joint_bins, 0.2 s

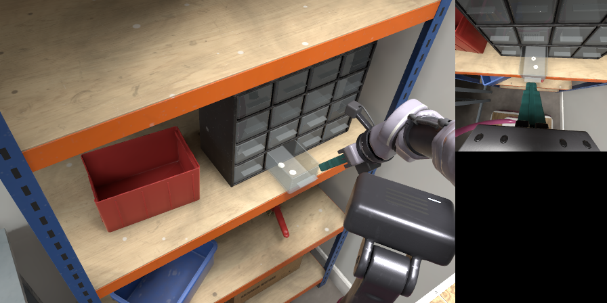R joints -143 42 -67 121 82 48 95, 176 498 122, -11 53 -84, 99 0 -13, 0. Camera -326 121 798, 37 57 -73, 85 -53 2

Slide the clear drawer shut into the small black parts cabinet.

149 130 159 129 160 114 104 1
